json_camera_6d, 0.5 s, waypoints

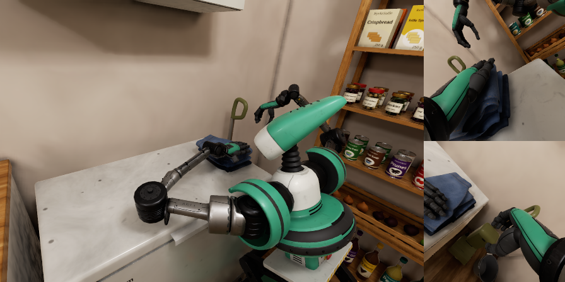R 275 -100 1127, -12 87 47, -80 -37 47, 46, tips 14 16 124, 21 77 126, 4 78 126, -12 78 122, -27 80 109. L 120 101 1029, 22 68 70, -63 64 -43, 29, tips 55 -104 74, 27 -144 96, 4 -153 102, -18 -145 97, -40 -123 85. Base. Camera 1420, 8 -90 -44
{"right": {"position": [0.275, -0.100, 1.127], "rotation": [-0.582, 0.322, -0.746, -0.803, -0.369, 0.468], "gripper": 0.046, "thumb": [0.014, 0.016, 0.124], "index": [0.021, 0.077, 0.126], "middle": [0.004, 0.078, 0.126], "ring": [-0.012, 0.078, 0.122], "little": [-0.027, 0.080, 0.109]}, "left": {"position": [0.120, 0.101, 1.029], "rotation": [0.743, 0.348, -0.572, -0.633, 0.644, -0.429], "gripper": 0.029, "thumb": [0.055, -0.104, 0.074], "index": [0.027, -0.144, 0.096], "middle": [0.004, -0.153, 0.102], "ring": [-0.018, -0.145, 0.097], "little": [-0.040, -0.123, 0.085]}, "base": [0.000, 0.000, 0.000]}

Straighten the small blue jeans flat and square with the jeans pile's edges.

{"right": {"position": [0.275, -0.100, 1.127], "rotation": [-0.582, 0.322, -0.746, -0.803, -0.369, 0.468], "gripper": 0.046, "thumb": [0.015, 0.016, 0.124], "index": [0.021, 0.077, 0.126], "middle": [0.004, 0.077, 0.126], "ring": [-0.012, 0.077, 0.122], "little": [-0.027, 0.080, 0.109]}, "left": {"position": [0.118, 0.124, 1.040], "rotation": [0.743, 0.349, -0.571, -0.633, 0.644, -0.429], "gripper": 0.029, "thumb": [0.056, -0.104, 0.074], "index": [0.026, -0.143, 0.097], "middle": [0.004, -0.153, 0.102], "ring": [-0.018, -0.145, 0.097], "little": [-0.040, -0.123, 0.085]}, "base": [0.000, 0.000, 0.000]}
